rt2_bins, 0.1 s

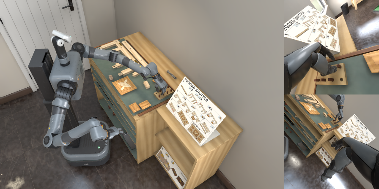R 373 -450 1004, 1 -1 -100, 70 72 0, 96, tips 17 -13 122, 29 106 123, 6 107 125, -18 107 121. L 719 -1 919, 0 0 -100, -78 63 0, 10, tips 17 -28 124, 25 -64 125, 6 -44 75, -13 -40 66. Base. Camera 533 -1190 2294, 2 65 -76, 100 -4 0

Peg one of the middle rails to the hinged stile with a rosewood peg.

0 128 128 128 128 128 128 0 128 128 128 128 128 128 128 128 128 128 128 128 128 128 122 128 128 128 228 128 128 128 128 128 128 128 128 128 128 128 128 128 128 128
